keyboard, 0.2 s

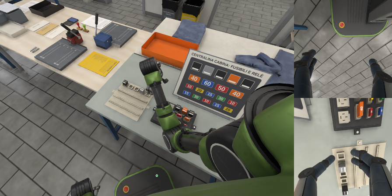R 37 666 509, -3 100 -8, -48 -8 -87, 39, tips 0 -29 145, 12 27 146, -12 27 146. L -272 936 -69, -4 100 3, 24 4 -97, 126, tips 0 75 145, 12 -74 147, -12 -74 147. Base. Head -21 56. Camera 1566, 0 83 56, 100 0 0

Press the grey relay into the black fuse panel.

R> a36 f6 w22 i1
